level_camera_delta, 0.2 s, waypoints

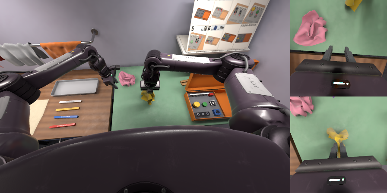R 29 563 340, 0 98 19, 100 0 2, 9. L -209 585 408, 25 97 2, 8 0 -100, 40. Base. Head -6 62. Camera 710, 0 88 47, 100 0 0

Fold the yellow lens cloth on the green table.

R500500500500500500496 L499500500500500499500 B499500501
